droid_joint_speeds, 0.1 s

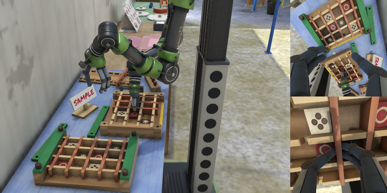R joints -51 -10 96 22 -56 141, 284 71 62, -1 -8 -100, -13 -99 8, 9, tips 0 -13 145, 12 13 147, -12 13 147. L joints 35 8 125 43 -113 128, 440 391 350, 3 2 -100, 76 -64 1, 59, tips 0 39 146, 12 -38 147, -12 -38 147. Torso joints 809. Base. Camera 287 1548 914, -3 -88 -47, -100 3 1

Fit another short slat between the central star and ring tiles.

[0.00, 0.00, 0.00, 0.00, 0.00, 0.00, 0.90, 0.000, -0.018, -0.002, 0.000, 0.017, -0.002, 0.000, 0.017, -0.002, 0.00, 0.00, 0.00, 0.00, 0.00, 0.00, 0.53, 0.000, 0.000, 0.000, 0.000, 0.000, 0.000, 0.000, 0.000, 0.000, 0.000, 0.000, 0.000, 0.00]
